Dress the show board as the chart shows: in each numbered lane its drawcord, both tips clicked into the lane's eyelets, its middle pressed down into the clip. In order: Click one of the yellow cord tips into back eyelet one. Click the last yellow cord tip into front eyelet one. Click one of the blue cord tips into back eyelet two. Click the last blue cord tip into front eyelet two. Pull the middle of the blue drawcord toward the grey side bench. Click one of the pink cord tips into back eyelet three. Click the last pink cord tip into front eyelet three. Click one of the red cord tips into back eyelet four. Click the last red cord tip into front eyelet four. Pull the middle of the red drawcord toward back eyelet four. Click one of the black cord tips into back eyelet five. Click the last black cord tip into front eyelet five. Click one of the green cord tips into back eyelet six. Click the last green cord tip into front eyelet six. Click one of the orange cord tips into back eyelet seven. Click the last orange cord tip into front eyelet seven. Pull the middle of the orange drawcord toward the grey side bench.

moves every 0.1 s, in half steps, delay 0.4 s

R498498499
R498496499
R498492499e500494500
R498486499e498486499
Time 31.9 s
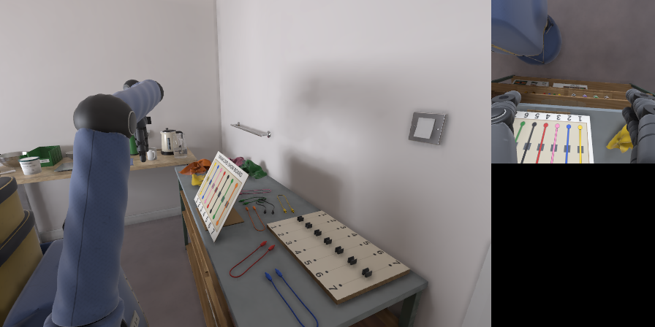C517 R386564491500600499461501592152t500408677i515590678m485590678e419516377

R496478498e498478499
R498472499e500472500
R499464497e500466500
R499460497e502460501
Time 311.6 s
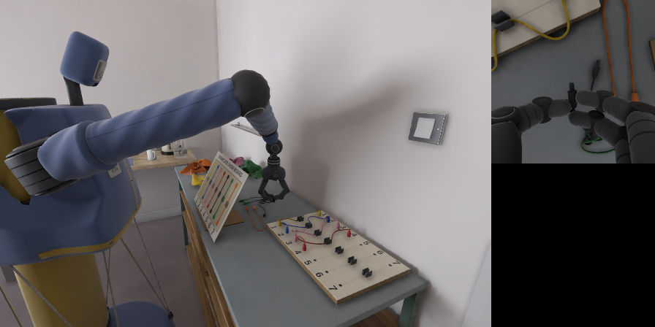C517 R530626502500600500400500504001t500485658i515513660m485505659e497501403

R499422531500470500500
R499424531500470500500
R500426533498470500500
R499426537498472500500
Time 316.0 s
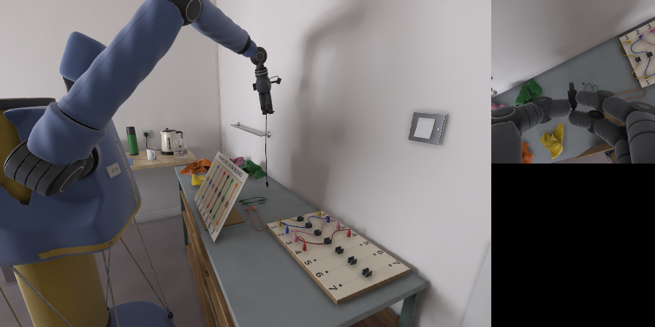C517 R527526539520596518492520402001t500485658i515513660m485505659e453441423

hold
R496498501
hold
R494498501
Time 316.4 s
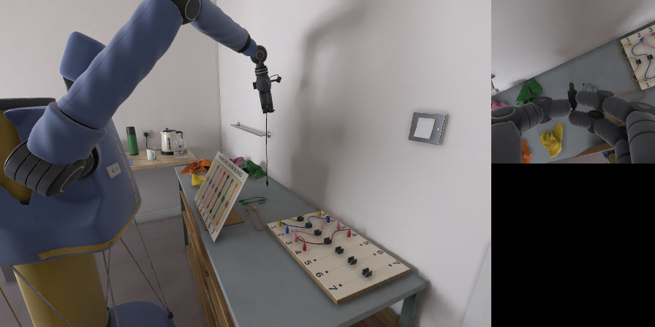C517 R527526538520596519494520402001t500485658i515513660m485505659e453441423

hold
hold
hold
hold
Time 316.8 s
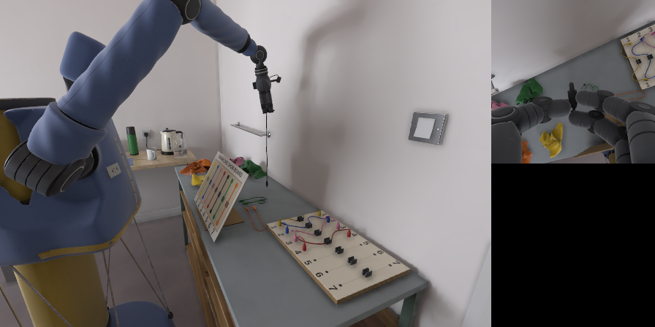C517 R527526538520596519494520402001t500485658i515513660m485505659e453441423

hold
R498498501
hold
hold
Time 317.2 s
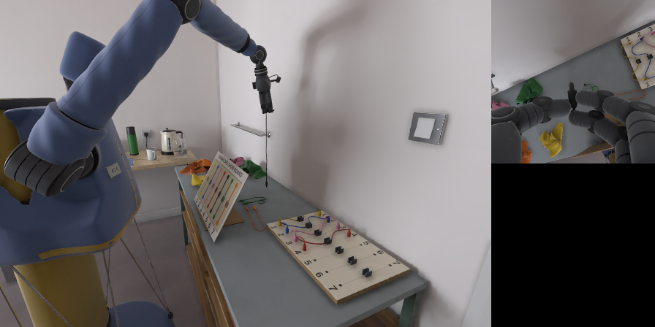C517 R527526538520596519494520402001t500485658i515513660m485505659e452441422

hold
hold
hold
hold
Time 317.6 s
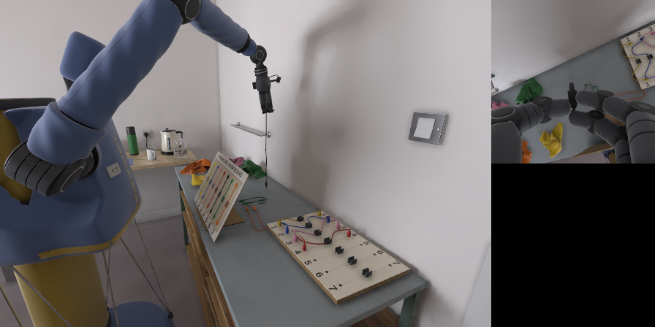C517 R527526538520596519494520402001t500485658i515513660m485505659e452441422

hold
hold
hold
hold
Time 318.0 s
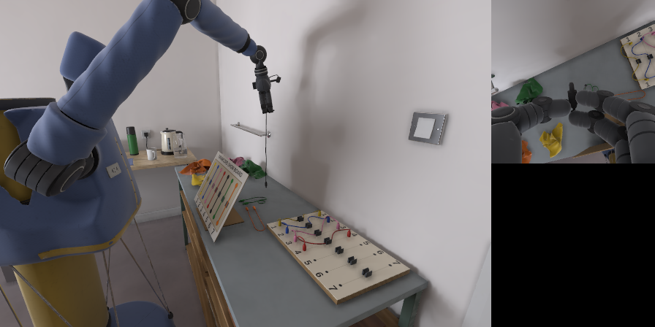C517 R527526538520596519494520402001t500485658i515513660m485505659e452441422

R496488493501498496500
R494478482501496494500
R493472470502494492500e488480464
R491476461501492494500
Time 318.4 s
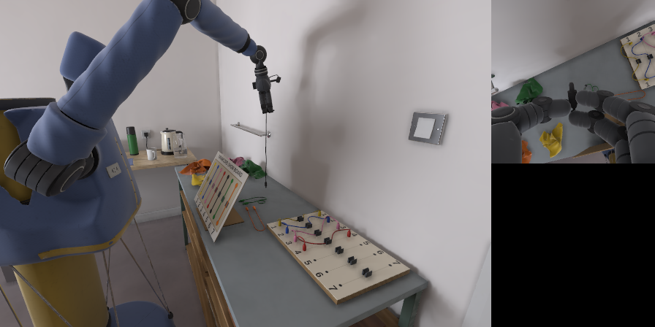C517 R527526538520596519494520402001t500485658i515513660m485505659e452441422

R489486450499492494500
R492496440499492494500
R490498430499494494500
R488498419497494493500
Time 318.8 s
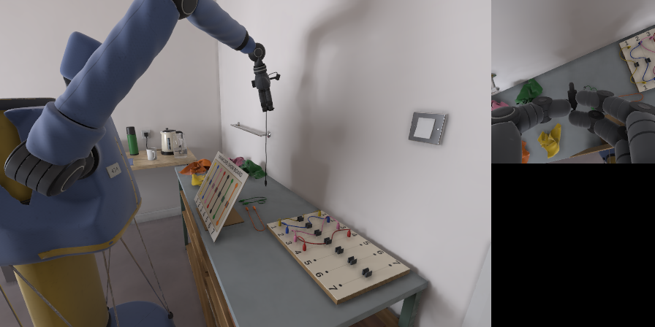C517 R526523535523595520497521402001t500485658i515513660m485505659e451438417

R485498408496492493500
R483496399496492493500
R483496389496492493500e475486399
R481498380495492495500e467488396
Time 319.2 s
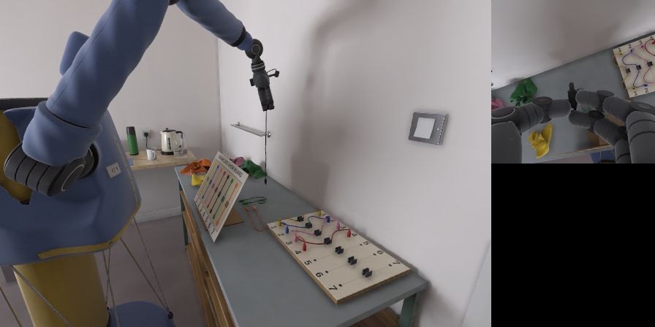C517 R525521522526594522503522402001t500485658i515513660m485505659e449434403

R482498376493492494500e464492399
R482498376491492496500e468500402
R482498376488494497500e487518398
R482498376488494497500e492526395
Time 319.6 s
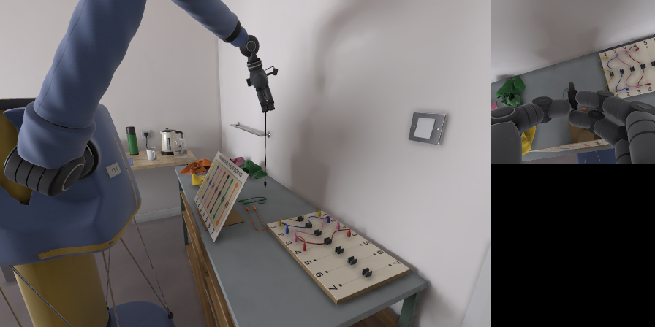C517 R522521501531593521510519402001t500485658i515513660m485505659e444431382

R485500375488494497500e496534394
R483498375488494497500e484528402
R482498376486494497500e467520412
R482496378486496497500e453514419
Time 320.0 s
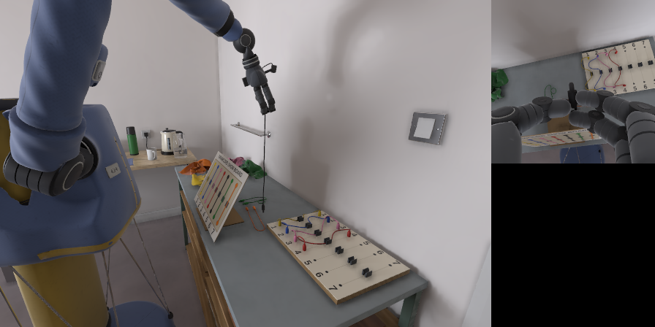C517 R519521474533592519516514402001t500485658i515513660m485505659e438431359

R482496378486496497500e451514422
R482498378486496499500e450516424
R485498383486496499500e455518432
R486498394488496499500e457518438
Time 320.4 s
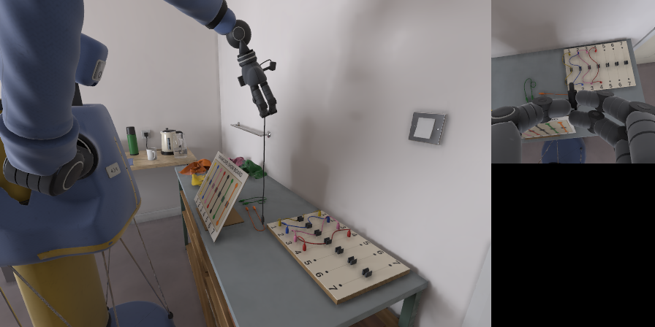C517 R516521447535592514522507403001t500485658i515513660m485505659e433437337

R487496407488496499500
R487500417488496499500
R489512427489496502500
R491532436491496504500e488522466
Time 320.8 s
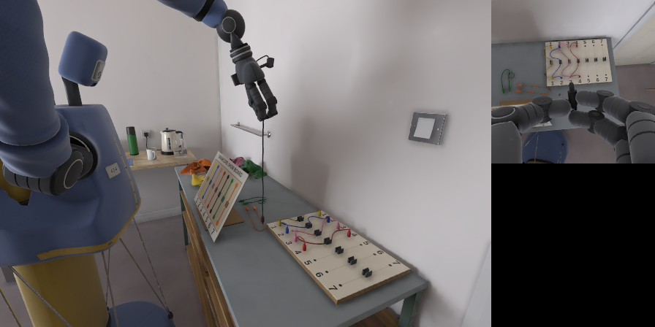C517 R513521421537593508525498403001t500485658i515513660m485505659e423441320

R494552447490496506500
R493564459492496506500
R495560470494496507500e526544469
R495544478495496505500e532548469
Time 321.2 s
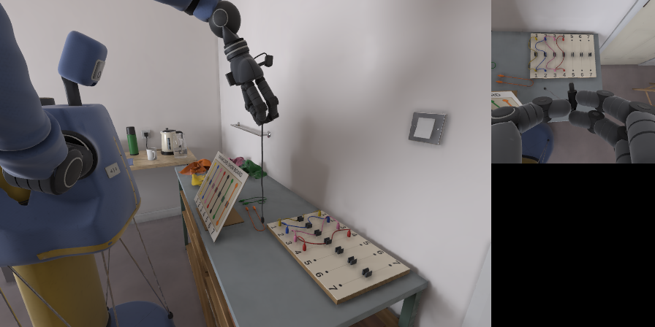C517 R511522402537593504529492405001t500485658i515513660m485505659e416445309

R496522489e524534479
hold
R495496503
hold
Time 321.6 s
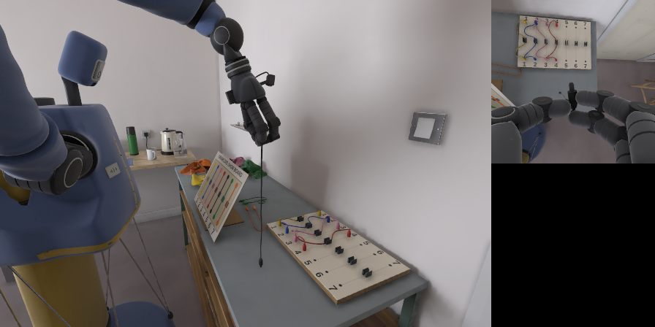C517 R510535392533594500533489406001t500485658i515513660m485505659e417451303

hold
hold
R500498502
hold
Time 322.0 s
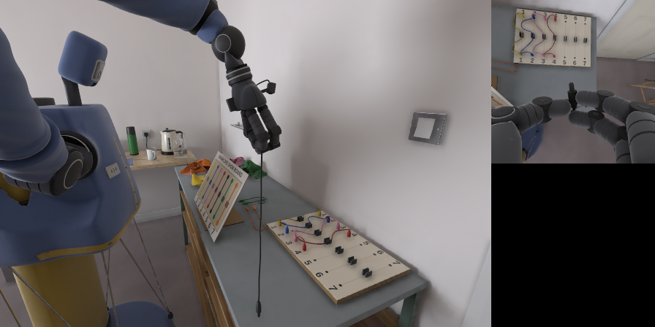C517 R510538390532595499534488407001t500485658i515513660m485505659e420455301

R499496504
hold
hold
hold
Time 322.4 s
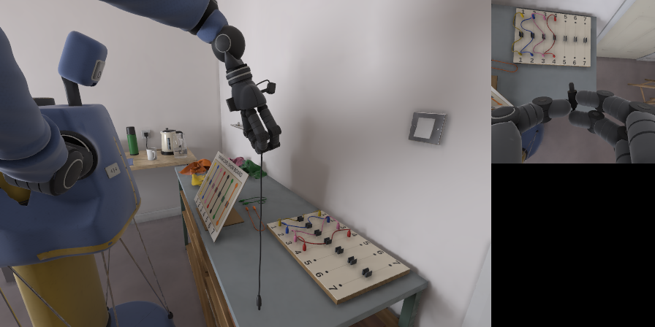C517 R510538390532595499534488407001t500485658i515513660m485505659e420455301

hold
hold
hold
hold
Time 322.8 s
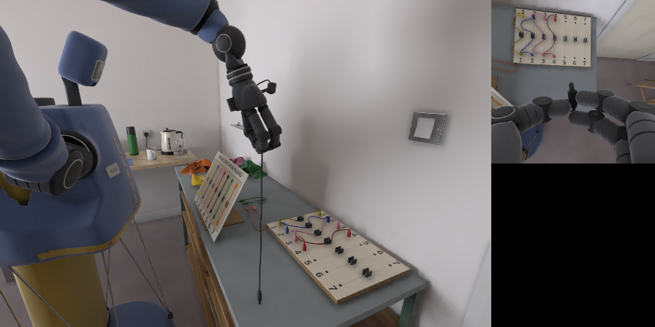C517 R510538390532595499534488407001t500485658i515513660m485505659e421455302

hold
hold
hold
hold
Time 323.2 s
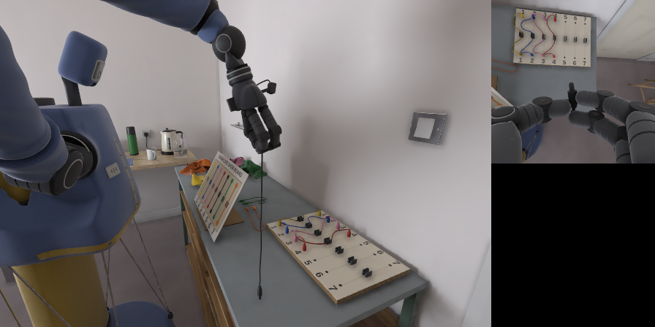C517 R510538390532595499534488407001t500485658i515513660m485505659e421455301

hold
hold
hold
hold
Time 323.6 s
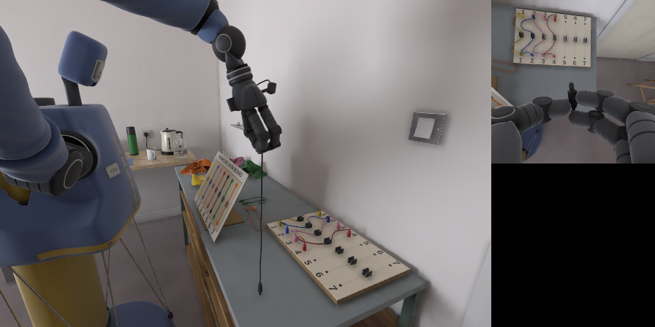C517 R510538390532595499534488407001t500485658i515513660m485505659e421455301

hold
hold
hold
hold
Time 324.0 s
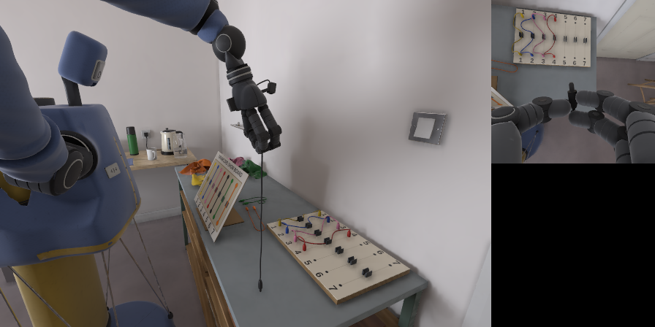C517 R510538390532595499534488407001t500485658i515513660m485505659e421455301

hold
hold
hold
hold
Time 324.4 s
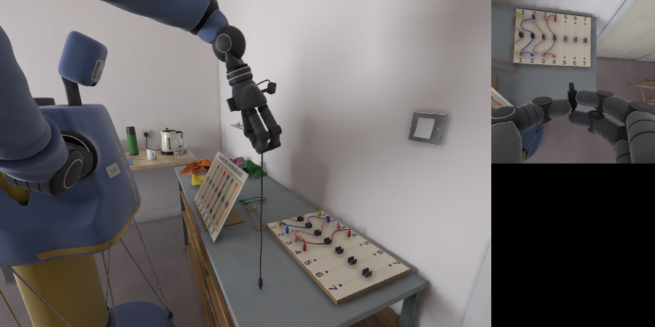C517 R510538390532595499534488407001t500485658i515513660m485505659e421455301

hold
hold
hold
hold
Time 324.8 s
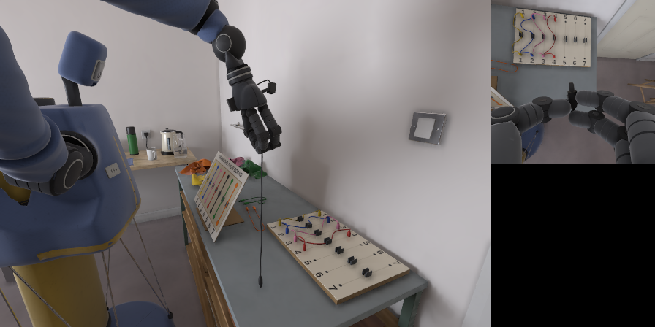C517 R510538390532595499534488407001t500485658i515513660m485505659e421455301

hold
hold
hold
hold
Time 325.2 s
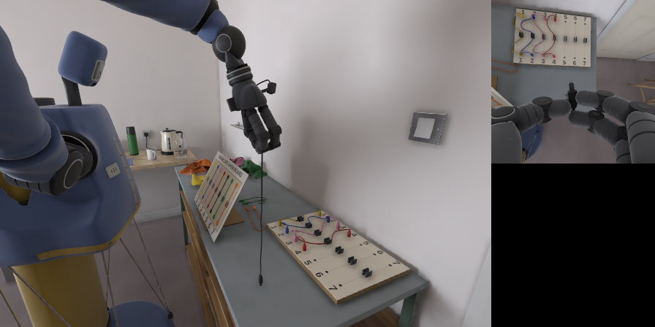C517 R510538390532595499534488407001t500485658i515513660m485505659e421455301

hold
hold
hold
hold
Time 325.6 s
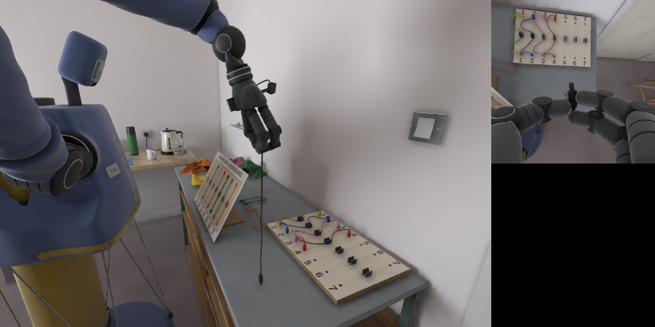C517 R510538390532595499534488407001t500485658i515513660m485505659e421455301

hold
hold
hold
hold
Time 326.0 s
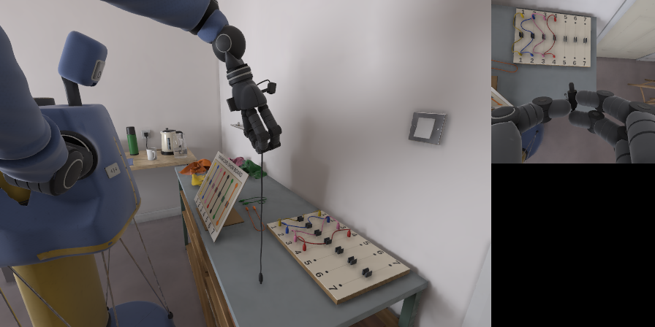C517 R510538390532595499534488407001t500485658i515513660m485505659e421455301

hold
hold
hold
hold
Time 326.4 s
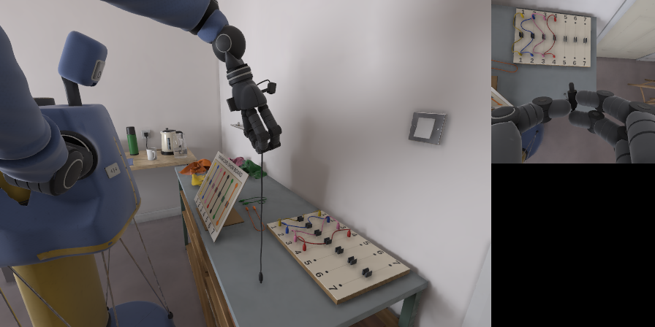C517 R510538390532595499534488407001t500485658i515513660m485505659e421455301

hold
hold
hold
hold
